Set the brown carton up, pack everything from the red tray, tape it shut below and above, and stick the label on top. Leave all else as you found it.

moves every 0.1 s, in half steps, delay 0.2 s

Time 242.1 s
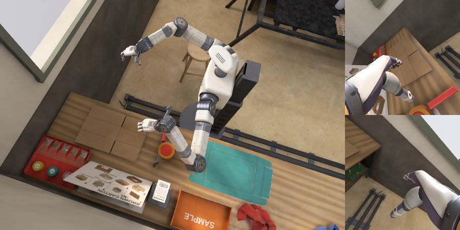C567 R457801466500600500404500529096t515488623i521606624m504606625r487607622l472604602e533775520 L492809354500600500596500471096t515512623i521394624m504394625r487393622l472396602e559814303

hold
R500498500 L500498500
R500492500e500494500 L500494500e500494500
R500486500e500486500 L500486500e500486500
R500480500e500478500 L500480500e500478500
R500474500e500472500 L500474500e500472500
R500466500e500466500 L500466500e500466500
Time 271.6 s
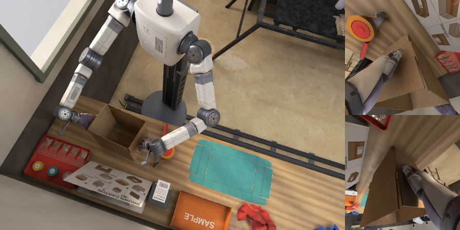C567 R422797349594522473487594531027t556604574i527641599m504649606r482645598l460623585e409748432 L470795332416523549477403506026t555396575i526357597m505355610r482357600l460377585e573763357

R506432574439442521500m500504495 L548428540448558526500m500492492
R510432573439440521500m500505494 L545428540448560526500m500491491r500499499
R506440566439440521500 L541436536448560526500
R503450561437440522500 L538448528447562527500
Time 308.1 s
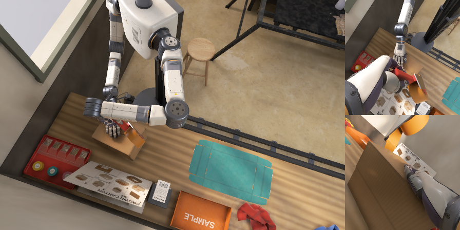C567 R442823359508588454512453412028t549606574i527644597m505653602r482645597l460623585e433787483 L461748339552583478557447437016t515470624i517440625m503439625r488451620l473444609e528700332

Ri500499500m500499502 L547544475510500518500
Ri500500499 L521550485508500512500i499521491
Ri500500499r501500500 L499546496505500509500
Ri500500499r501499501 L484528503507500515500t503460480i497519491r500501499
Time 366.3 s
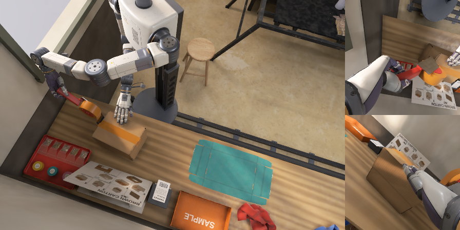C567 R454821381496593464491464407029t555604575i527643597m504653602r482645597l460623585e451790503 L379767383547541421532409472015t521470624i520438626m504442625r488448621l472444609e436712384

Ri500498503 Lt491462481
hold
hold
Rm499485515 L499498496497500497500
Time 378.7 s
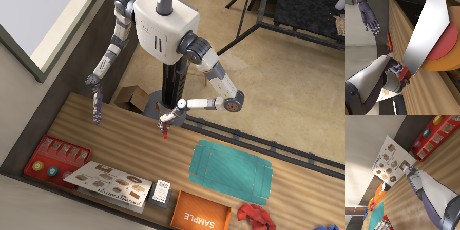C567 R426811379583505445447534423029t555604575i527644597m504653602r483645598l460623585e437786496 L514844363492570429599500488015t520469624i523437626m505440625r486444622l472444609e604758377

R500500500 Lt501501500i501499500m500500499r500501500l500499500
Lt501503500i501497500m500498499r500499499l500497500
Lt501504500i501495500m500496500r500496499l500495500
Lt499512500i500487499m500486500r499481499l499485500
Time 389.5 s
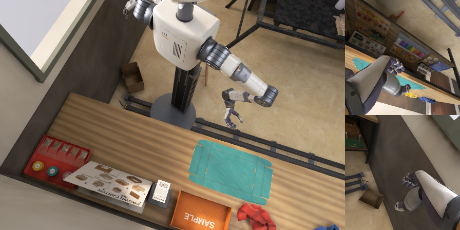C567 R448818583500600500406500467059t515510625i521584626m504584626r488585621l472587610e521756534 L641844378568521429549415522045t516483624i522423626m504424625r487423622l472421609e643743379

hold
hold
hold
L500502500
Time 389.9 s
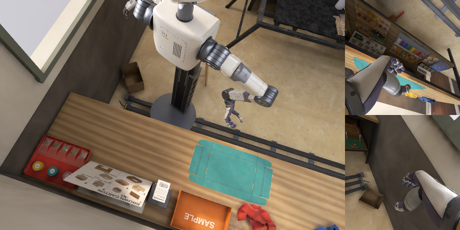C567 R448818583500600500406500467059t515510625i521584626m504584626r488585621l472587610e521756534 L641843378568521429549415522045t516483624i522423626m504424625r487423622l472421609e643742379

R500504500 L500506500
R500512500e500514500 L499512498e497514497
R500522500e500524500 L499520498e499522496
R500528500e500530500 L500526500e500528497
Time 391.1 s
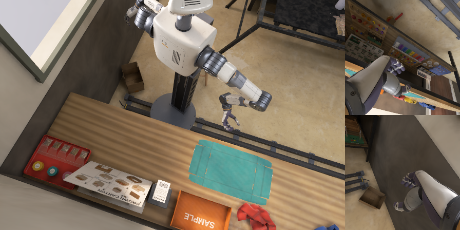C567 R448837583500600500406500467059t515510625i521584626m504584626r488585621l472587610e521774533 L641862378568521429549415522045t516483624i522423626m504424625r487423622l472421609e643762379

R500540500e500540500 L500540500e500540500
R500540500e500540500 L500540500e500540500
R500542500e500542500 L499542498e500542500
R500540500e500542500 L500540500e502542499
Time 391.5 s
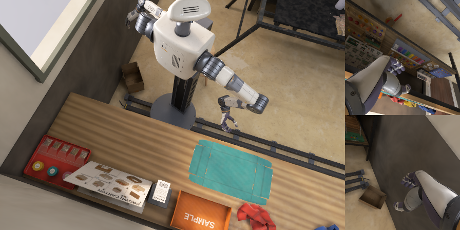C567 R448846583500600500406500467059t515510625i521584626m504584626r488585621l472587610e521783533 L641871378568521429549415522045t516483624i522423626m504424625r487423622l472421609e643771380

R500542500e500542500 L500542500e500542500
R500542500e500542500 L500542500e500542500
R500540500e500540500 L500540500e499540498
R500538500e500540500 L500538500e500540500
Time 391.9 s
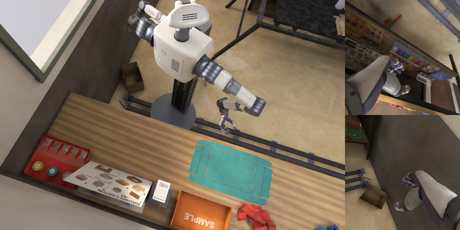C567 R448855583500600500406500467059t515510625i521584626m504584626r488585621l472587610e521792533 L641880378568521429549415522045t516483624i522423626m504424625r487423622l472421609e643780380

R500538500e500540500 L500538500e500540500
R500540500e501540502 L500540500e500540500
R500542500e500540500 L502542499e500542500
R500542500e500542500 L500542500e500542500
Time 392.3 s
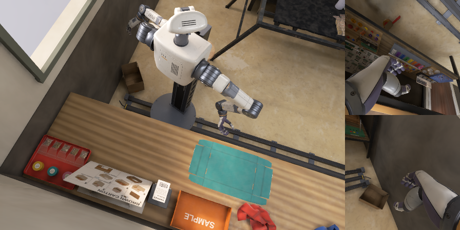C567 R448863583500600500406500467059t515510625i521584626m504584626r488585621l472587610e521801533 L641888378568521429549415522045t516483624i522423626m504424625r487423622l472421609e643788379

R500542500e500542500 L500542500e500542500
R500540500e500542500 L500540500e500542500
R500542500e500542500 L500542500e500542500
R500544500e500542500 L500544500e500544500
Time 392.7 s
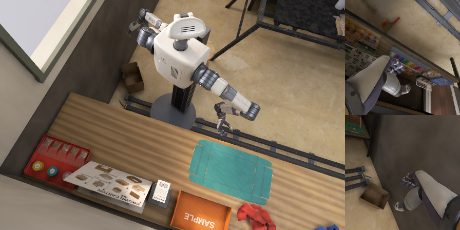C567 R448872583500600500406500467059t515510625i521584626m504584626r488585621l472587610e521810533 L641897378568521429549415522045t516483624i522423626m504424625r487423622l472421609e643797379

R500542500e500542500 L500542500e500542500
R500540500e500542500 L500540500e500540500
R499540498e500540500 L500538500e500540500
R500538500e500538500 L500538500e500538500
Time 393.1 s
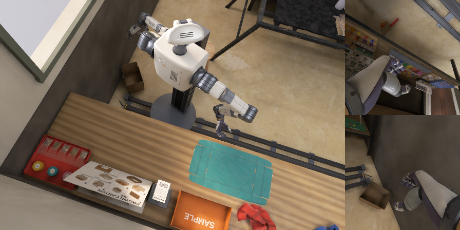C567 R448882583500600500406500467059t515510625i521584626m504584626r488585621l472587610e521819533 L641907378568521429549415522045t516483624i522423626m504424625r487423622l472421609e643807379

R500540500e500538500 L500540500e500540500
R500538500e500540500 L500538500e500540500
R500540500e500540500 L500540500e500540500
R500538500e500538500 L500538500e500540500
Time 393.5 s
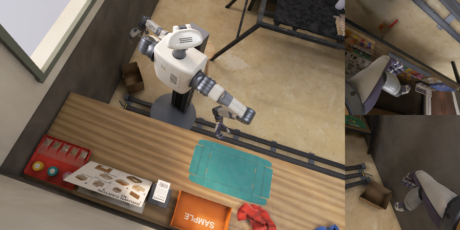C567 R448890583500600500406500467059t515510625i521584626m504584626r488585621l472587610e521828533 L641915378568521429549415522045t516483624i522423626m504424625r487423622l472421609e643815379

R500538500e500538500 L500538500e500540500
R500536500e503538500 L500536500e502538499
R500530500e504538502 L500530500e503534495
R500520500e503528500 L500520500e502524496
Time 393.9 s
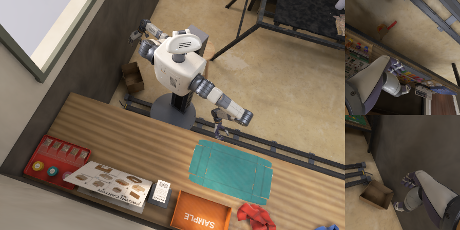C567 R448898583500600500406500467059t515510625i521584626m504584626r488585621l472587610e521836534 L641923378568521429549415522045t516483624i522423626m504424625r487423622l472421609e643823379

R500512500e500514500 L500512500e502514499
hold
hold
hold
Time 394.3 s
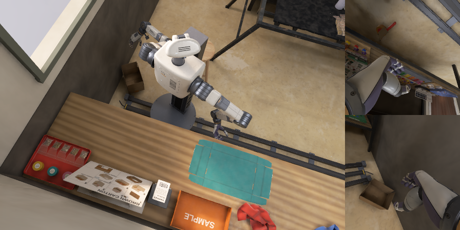C567 R448902583500600500406500467059t515510625i521584626m504584626r488585621l472587610e521840534 L641927378568521429549415522045t516483624i522423626m504424625r487423622l472421609e643826379

R500504500 L500504500
R500508500e500508500 L500508500e500510500
R500516500e500516500 L500516500e500516500
R502522499e500524500 L500522500e500524500
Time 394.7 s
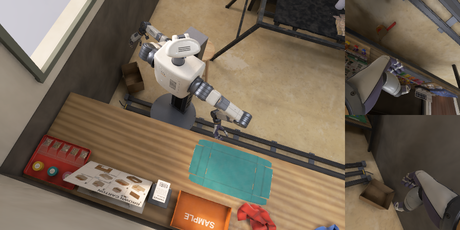C567 R448903583500600500406500467059t515510625i521584626m504584626r488585621l472587610e521840534 L641927378568521429549415522045t516483624i522423626m504424625r487423622l472421609e643827379

R502530499e500530500 L500530500e500530500
R500536500e500536500 L498538501e500538500
R500542500e498542501 L498544501e498544501
R500550500e497544500 L500548500e500548503
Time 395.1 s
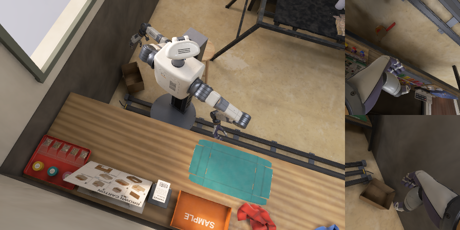C567 R448908582500600500406500467059t515510625i521584626m504584626r488585621l472587610e521847534 L641933378568521429549415522045t516483624i522423626m504424625r487423622l472421609e643834379

R500554500e496546498 L500552500e498550504
R500546500e497544500 L500546500e498544501
R500544500e500542500 L500544500e498542501
R500542500e500540500 L502542499e500540500
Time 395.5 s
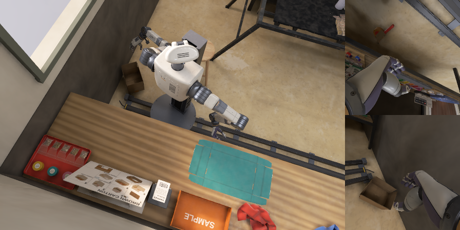C567 R448919583500600500406500467059t515510625i521584626m504584626r488585621l472587610e521856533 L641944378568521429549415522045t516483624i522423626m504424625r487423622l472421609e643844379

R500538500e500540500 L500540500e500540500
R500538500e500540500 L500540500e500540500
R500538500e500540500 L500538500e500538500
R500538500e500538500 L500536500e502538499
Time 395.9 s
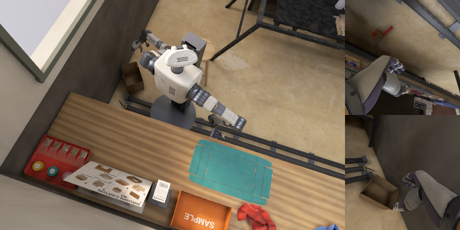C567 R448927583500600500406500467059t515510625i521584626m504584626r488585621l472587610e521865533 L641953378568521429549415522045t516483624i522423626m504424625r487423622l472421609e643853379

R500542500e500540500 L500540500e500540500
R500542500e500540500 L500540500e500540500
R500540500e500540500 L500540500e500540500
R500538500e500540500 L500538500e500540500
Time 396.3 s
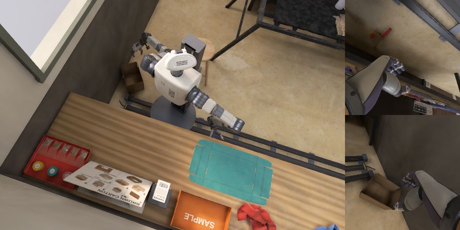C567 R448936583500600500406500467059t515510625i521584626m504584626r488585621l472587610e521874533 L641961378568521429549415522045t516483624i522423626m504424625r487423622l472421609e643861379

R500538500e500540500 L500540500e500540500
R500540500e500540500 L500540500e500540500
R500540500e500540500 L500538500e500540500
R500538500e501540502 L500538500e502540499
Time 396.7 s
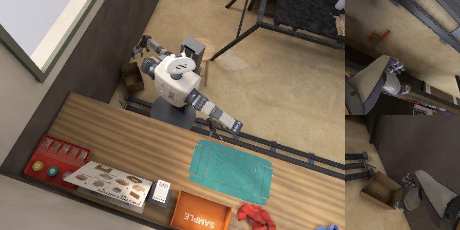C567 R448945583500600500406500467059t515510625i521584626m504584626r488585621l472587610e521882533 L641970378568521429549415522045t516483624i522423626m504424625r487423622l472421609e643870379

R500540500e500542500 L500542500e500542500
R500542500e500542500 L500542500e500542500
R500544500e500542500 L500542500e500542500
R500542500e500542500 L500542500e500542500
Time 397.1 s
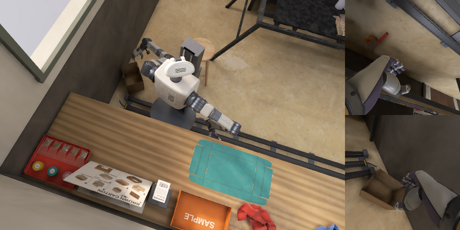C567 R448954583500600500406500467059t515510625i521584626m504584626r488585621l472587610e521891533 L641979378568521429549415522045t516483624i522423626m504424625r487423622l472421609e643879379

R500544500e500542500 L500544500e498544501
R500544500e500542500 L500544500e498544501
R500542500e500542500 L500542500e500542500
R500538500e500540500 L499540498e500540500
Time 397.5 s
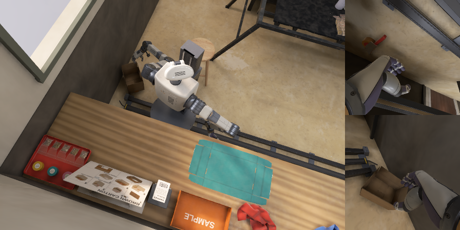C567 R448963583500600500406500467059t515510625i521584626m504584626r488585621l472587610e521901533 L641988378568521429549415522045t516483624i522423626m504424625r487423622l472421609e643888379

R500538500e500540500 L500538500e500538500
R500540500e500540500 L500540500e500540500
R500538500e500540500 L500538500e500540500
R500540500e500540500 L500540500e500540500
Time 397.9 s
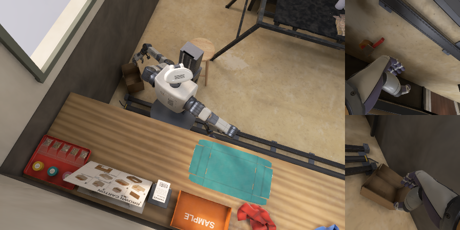C567 R448972583500600500406500467059t515510625i521584626m504584626r488585621l472587610e521909533 L641997378568521429549415522045t516483624i522423626m504424625r487423622l472421609e643897379

R500540500e500540500 L500540500e500540500
R500540500e500540500 L500540500e500540500
R500536500e503538500 L500536500e500538497
R500528500e504536502 L500528500e503532495
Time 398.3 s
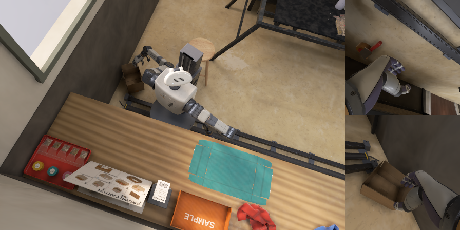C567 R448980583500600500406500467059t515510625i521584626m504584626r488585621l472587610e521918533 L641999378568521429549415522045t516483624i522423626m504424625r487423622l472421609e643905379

R500522500e504528502 L500522500e502524496
R500514500e501516502 L500514500e502516499
hold
hold
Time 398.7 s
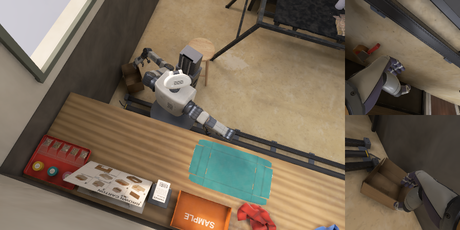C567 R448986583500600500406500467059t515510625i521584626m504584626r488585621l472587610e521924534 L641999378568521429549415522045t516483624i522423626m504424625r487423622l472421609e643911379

hold
hold
R500510500t500503500i500496500m500495500r500495500l500496500 L490512503504486502500t499504500i499495500m500495500r501495500l500495500
R498518501t500504500 L478526508510468505500t499505500i499494500m500494500r501494500
R498526501i500496500 L462538511516452513500l500495500
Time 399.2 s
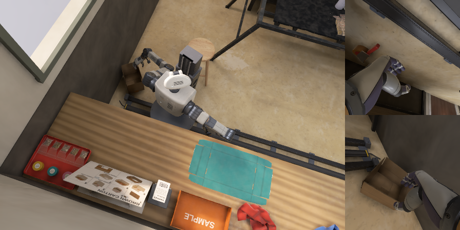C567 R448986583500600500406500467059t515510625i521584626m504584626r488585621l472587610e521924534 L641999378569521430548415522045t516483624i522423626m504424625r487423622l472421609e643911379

R498532501t500504500r500498500l500499499 L452544515521440519500t500503500i500498500r500498500
R497536503t501514498i500493499m500496499 L444546514522434526500
R497538503t500504499i500497499m500499499 L438544511522434531500
R497536503t500498500i500501500m500501500 L437538507520436536500
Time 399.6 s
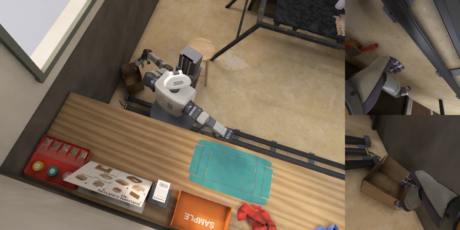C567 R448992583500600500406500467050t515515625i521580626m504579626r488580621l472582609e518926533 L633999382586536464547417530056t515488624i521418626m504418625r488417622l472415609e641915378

R498536501t499500501i500496501m500496501r500495500l500493500 L438532501517436538500
R500536503i500496501 L437528494511436541500
R498538501i500495500m500495500r500495500 L438524490507436542500
R498538501t500504499i500497499r500496500 L440522483503436540500
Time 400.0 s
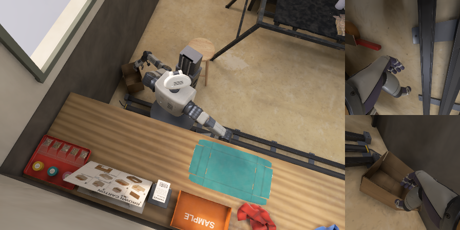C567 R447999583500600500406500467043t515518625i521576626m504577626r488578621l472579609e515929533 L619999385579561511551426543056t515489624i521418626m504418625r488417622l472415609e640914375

R498538501t500500499i500499500m500499500 L444518477499436538500
R500536500m500499500 L448516473494436536500
R500536500t500499500 L451514468492434533500e507500518
R500536500 L457512463489430530500e508508528
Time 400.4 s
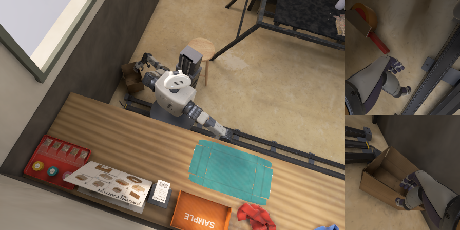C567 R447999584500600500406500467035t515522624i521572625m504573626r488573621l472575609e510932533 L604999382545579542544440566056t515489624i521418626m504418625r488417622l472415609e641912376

R497536500 L463510458485430526500
R500536500 L469510455483430520500
R501534502 L475510453482430516500
R500528500 L482510452478430511500
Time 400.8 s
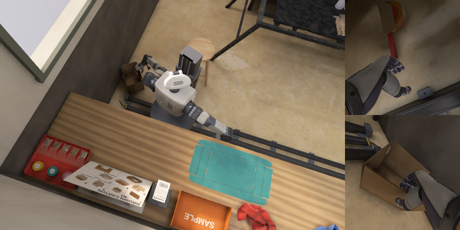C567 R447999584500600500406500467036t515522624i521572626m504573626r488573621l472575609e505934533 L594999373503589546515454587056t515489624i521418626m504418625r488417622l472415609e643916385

R500520500 L488508452476430505500
L492506451473428502500
L495504451469430498500e448566605
L497502450467434492500e429570595
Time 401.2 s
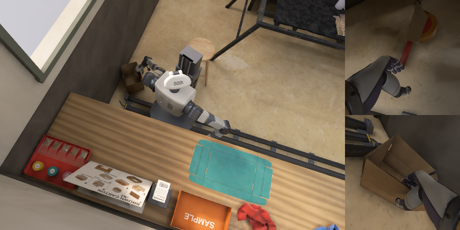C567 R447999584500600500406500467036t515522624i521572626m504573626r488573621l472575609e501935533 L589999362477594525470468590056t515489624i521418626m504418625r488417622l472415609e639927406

L497498450464438489500e413572583
L497496460468450488500e419558559
L494496471475466490500e438542532
L494498484485484492500e462524514
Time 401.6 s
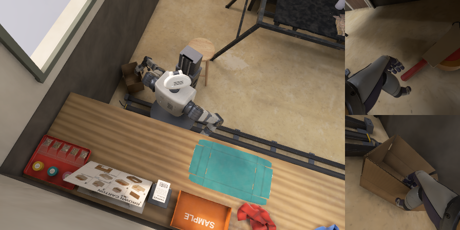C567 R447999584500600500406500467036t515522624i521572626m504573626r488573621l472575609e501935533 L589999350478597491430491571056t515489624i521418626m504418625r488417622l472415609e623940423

L498500494495496497500
hold
L499500498500500500500
Rt500504501i500494500m500494500r500495500l500494500 L497500500t500495500i500505500m500505500r500505500l500505500
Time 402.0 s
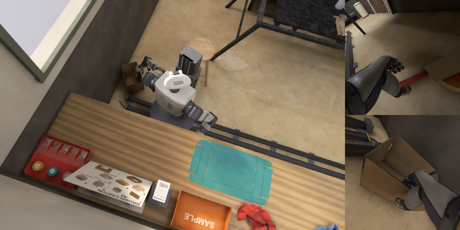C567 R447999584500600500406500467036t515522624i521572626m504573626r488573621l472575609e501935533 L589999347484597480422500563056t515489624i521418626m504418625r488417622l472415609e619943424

L496508498
Rt500504500i500493499r500495500l500494500 L495516494t500498500i500501500m500501500
Rt500506500i500493500m500494500r500495500l501495500 L491526487t500493500i500502500m500501500
Rt500506500i500494500m500494500r500495500l501495500 L487534485500502500500t500498500i500502500m500502500r500501500l500501500
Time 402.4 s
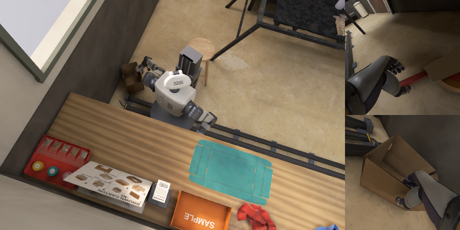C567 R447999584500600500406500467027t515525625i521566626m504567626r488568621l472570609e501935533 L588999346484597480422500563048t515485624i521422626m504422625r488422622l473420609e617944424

Rt500505500i500495500m500494500r500495500l500495500 L490534488t500496500i500504500r500501500
Rt500505500i500494500m500494500r500495500l500496500 L492532491t500501500i500501500m500501500l500501500
Rt500505500i500494500m500494500r500495500l500496500 L493528492m500501500
Rt500505500i500494500m500494500r500495500l500496500 L496526495
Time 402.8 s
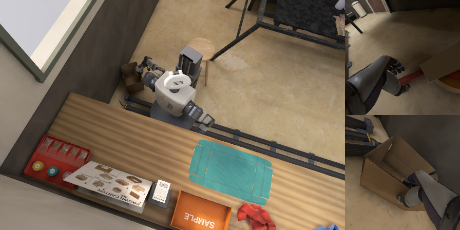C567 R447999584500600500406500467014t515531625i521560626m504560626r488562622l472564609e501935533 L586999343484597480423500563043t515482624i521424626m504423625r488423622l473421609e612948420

Rt500500499i500493500m500494500r500495500l500496500 L496518495
Rm500494499r500495500l500496500 L499510498
Rt500506498i500497498m500499499r500492500l500491500
Rt501514497i500495497m500499498r500495500l500494500
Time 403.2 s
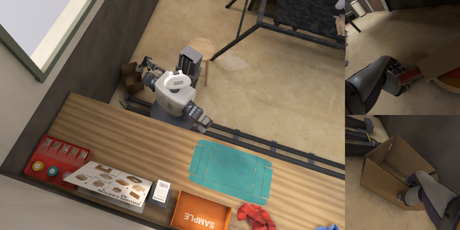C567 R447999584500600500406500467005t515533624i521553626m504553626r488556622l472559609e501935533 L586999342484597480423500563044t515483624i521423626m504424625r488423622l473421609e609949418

Rt501520494i499494496m500498498r500494500l500494500
Ri499492496r500497499l501497500
Rt501515495i499490496r501495498
R500500500r501495498
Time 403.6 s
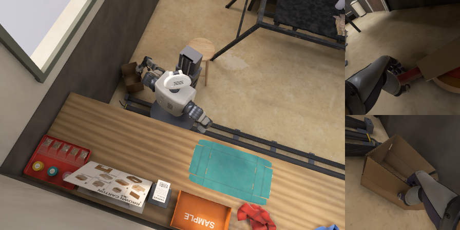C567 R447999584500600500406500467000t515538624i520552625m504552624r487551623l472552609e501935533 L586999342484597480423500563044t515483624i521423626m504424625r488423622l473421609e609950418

Rr501496498
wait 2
Lt500495500i500506500m500505500r500505500l500505500
hold
Li500506500m500505500r500505500
Lt500496500i500506500m500505500r500506500l500505500
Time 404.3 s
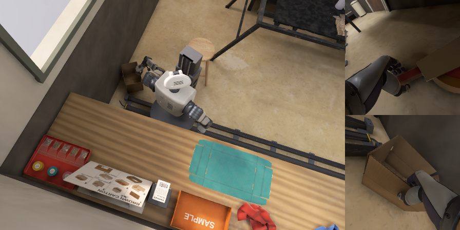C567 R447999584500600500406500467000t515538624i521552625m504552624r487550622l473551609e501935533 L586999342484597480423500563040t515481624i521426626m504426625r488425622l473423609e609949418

Lt500496500i500506500m500505500r500506500l500505500
Li500506500m500505500r500506500l500505500
Lt500496500i500506500m500505500r500506500l500505500
Lt500496500i500506500m500505500r500506500l500505500
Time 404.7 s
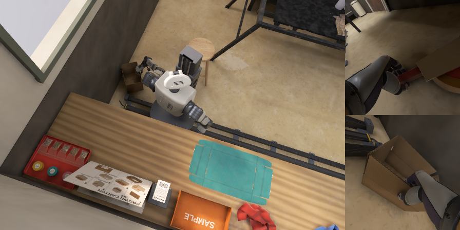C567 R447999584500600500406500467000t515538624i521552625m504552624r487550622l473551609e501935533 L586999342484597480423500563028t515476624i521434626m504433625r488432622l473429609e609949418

Lt500496500i500506500m500505500r500506500l500505500
Lt500498500i500506500m500505500r500506500l500505500
Lt499500500i500501500m500505500r500501499l500505500
Li500500499m500506499l500505500
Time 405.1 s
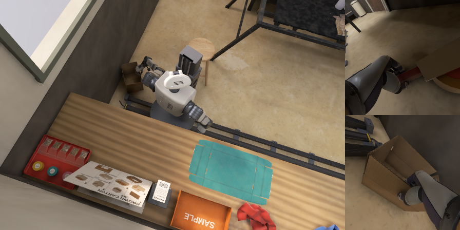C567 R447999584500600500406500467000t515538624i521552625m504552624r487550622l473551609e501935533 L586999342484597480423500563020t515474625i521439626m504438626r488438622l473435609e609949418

Lt501481495i500510496m500503498r500503499l500507500
Lt503465487i499519493m500506496r500503499l500506500
Lt506454478i499524490m500509495r500505498l500503499
Lm500510495r500505498l501504499
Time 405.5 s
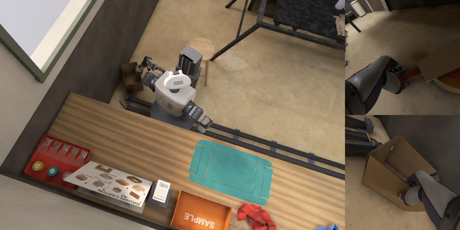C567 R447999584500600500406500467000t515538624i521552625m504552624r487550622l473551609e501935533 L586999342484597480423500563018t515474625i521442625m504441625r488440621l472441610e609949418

Li499524489
Lr501504499
Lt505457479i501525488l502504499
Lr501504499
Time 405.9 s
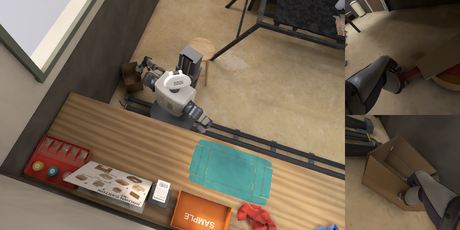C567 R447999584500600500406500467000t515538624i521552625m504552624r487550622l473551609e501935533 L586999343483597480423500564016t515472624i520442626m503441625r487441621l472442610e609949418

hold
R501498502 L503500503
R503494500 L506500510
R507488502 L511498522e515492511
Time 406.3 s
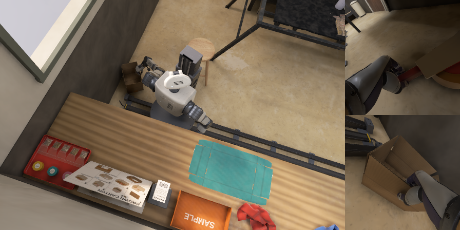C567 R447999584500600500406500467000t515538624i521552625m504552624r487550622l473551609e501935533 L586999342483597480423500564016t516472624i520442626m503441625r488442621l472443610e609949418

R508482503 L517496532
R508478503 L527492543
R510476502 L533490553502500499500t502458479i499527487r500504499
R511474504 L537486561503500497500
